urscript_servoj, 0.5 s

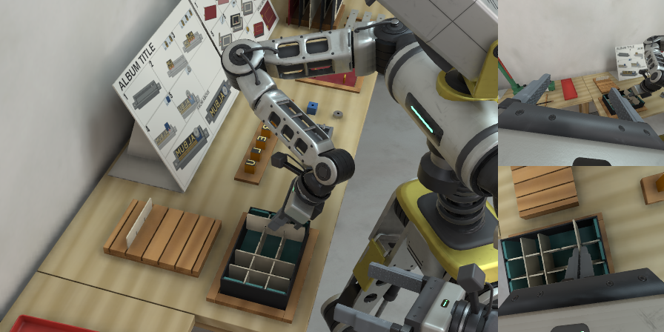R joints 79 24 -113 131 -132 102 147, 313 -119 66, 39 -28 -88, -57 -82 0, 2. L joints 6 29 47 132 -78 88 -40, 356 286 357, 67 -73 -14, -74 -62 -28, 110. Torso joints 450. Base. Camera 687 748 1051, -25 -71 -66, -95 31 4
servoj([1.3701, 0.4178, -1.9667, 2.2943, -2.3002, 1.7769, 2.5732]) # right
rq_move(251) # right
servoj([0.1046, 0.5109, 0.8273, 2.3103, -1.3685, 1.5327, -0.6959]) # left
rq_move(0) # left
set_torso([0.450])
set_base([0.000, 0.000, 0.0000])

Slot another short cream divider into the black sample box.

servoj([1.3212, 0.4087, -2.0138, 2.2458, -2.3719, 1.7405, 2.5754]) # right
rq_move(255) # right
